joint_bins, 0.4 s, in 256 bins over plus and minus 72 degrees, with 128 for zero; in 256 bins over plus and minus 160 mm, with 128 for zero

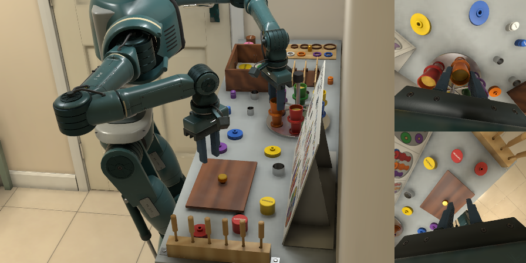R joints 93 115 -91 137 -89 92 -109, 223 -422 167, 0 0 -100, -75 -66 -1, 30. L joints 87 7 -99 86 -92 80 -80, 433 -40 89, 0 0 -100, -36 93 0, 40. Torso joints 455. Base. Camera 251 -1705 1009, -4 86 -52, 100 -1 -8

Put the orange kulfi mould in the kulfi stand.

128 128 128 128 128 128 128 69 127 128 128 127 128 128 127 1 128 128 128 128
